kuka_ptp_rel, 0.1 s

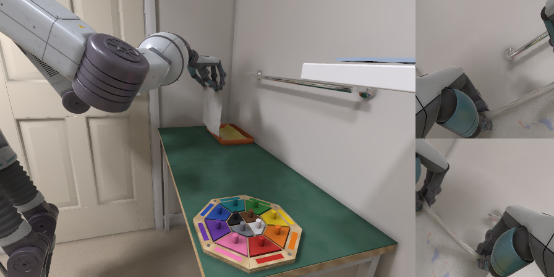R joints 59 26 -63 101 2 -60 60, 790 45 1028, 47 11 -87, 85 18 49, 0, tips 20 50 153, 35 58 153, 6 64 156. L joints 31 13 -5 104 11 -58 6, 807 232 1027, 48 -4 -88, -87 4 -48, 0, tips 21 -49 153, 27 -67 156, 6 -57 153. Torso joints 559. Base. Camera 355 -900 1128, 37 87 -31, 92 -38 3

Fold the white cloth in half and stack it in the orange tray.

R: PTP_REL {A1 0.93, A2 -1.42, A3 0.04, A4 -2.24, A5 1.24, A6 -0.05, A7 -0.88}
L: PTP_REL {A1 1.35, A2 0.09, A3 0.10, A4 -1.87, A5 0.06, A6 -0.27, A7 -0.02}
